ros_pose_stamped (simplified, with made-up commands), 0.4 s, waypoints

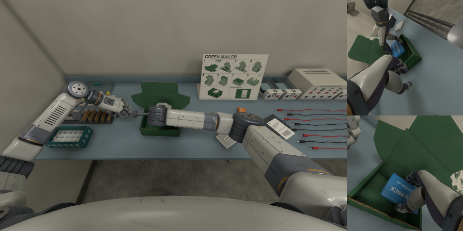R 536 67 96, 13 -1 -99, 99 -4 13, 75, tips 15 3 125, 21 92 126, 4 93 125, -12 93 122, -27 90 109. L 519 274 128, 20 -1 -98, 4 100 0, 33, tips 15 -23 124, 21 -71 125, 4 -71 125, -13 -72 121, -27 -73 109. Base. Head 0 52. Camera 125 1 636, 62 0 -79, 0 -100 0
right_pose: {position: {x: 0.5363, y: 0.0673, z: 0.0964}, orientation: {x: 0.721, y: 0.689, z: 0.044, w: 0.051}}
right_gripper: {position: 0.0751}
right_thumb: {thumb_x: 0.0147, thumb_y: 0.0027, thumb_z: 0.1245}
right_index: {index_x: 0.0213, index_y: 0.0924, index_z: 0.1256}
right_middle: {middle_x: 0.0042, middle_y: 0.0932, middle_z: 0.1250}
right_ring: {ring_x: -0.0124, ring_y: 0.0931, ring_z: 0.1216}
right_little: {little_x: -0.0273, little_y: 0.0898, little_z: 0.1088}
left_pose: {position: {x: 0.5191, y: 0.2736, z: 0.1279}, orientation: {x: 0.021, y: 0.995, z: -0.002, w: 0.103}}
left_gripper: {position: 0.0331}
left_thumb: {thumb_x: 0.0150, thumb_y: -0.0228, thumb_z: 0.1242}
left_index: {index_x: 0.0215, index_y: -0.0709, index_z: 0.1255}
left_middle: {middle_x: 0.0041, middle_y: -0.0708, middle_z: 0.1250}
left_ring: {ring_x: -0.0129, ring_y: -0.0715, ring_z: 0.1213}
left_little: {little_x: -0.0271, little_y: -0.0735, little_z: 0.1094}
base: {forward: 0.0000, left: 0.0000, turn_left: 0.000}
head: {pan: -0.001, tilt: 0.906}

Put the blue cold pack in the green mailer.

right_pose: {position: {x: 0.5385, y: 0.0764, z: 0.0271}, orientation: {x: 0.722, y: 0.692, z: 0.001, w: 0.001}}
right_gripper: {position: 0.0603}
right_thumb: {thumb_x: 0.0146, thumb_y: 0.0219, thumb_z: 0.1244}
right_index: {index_x: 0.0210, index_y: 0.0811, index_z: 0.1263}
right_middle: {middle_x: 0.0046, middle_y: 0.0886, middle_z: 0.1250}
right_ring: {ring_x: -0.0123, ring_y: 0.0907, ring_z: 0.1218}
right_little: {little_x: -0.0273, little_y: 0.0899, little_z: 0.1086}
left_pose: {position: {x: 0.5188, y: 0.2735, z: 0.1281}, orientation: {x: 0.021, y: 0.994, z: -0.002, w: 0.103}}
left_gripper: {position: 0.0333}
left_thumb: {thumb_x: 0.0149, thumb_y: -0.0229, thumb_z: 0.1242}
left_index: {index_x: 0.0215, index_y: -0.0707, index_z: 0.1254}
left_middle: {middle_x: 0.0041, middle_y: -0.0716, middle_z: 0.1248}
left_ring: {ring_x: -0.0128, ring_y: -0.0707, ring_z: 0.1211}
left_little: {little_x: -0.0271, little_y: -0.0736, little_z: 0.1094}
head: {pan: -0.003, tilt: 0.907}
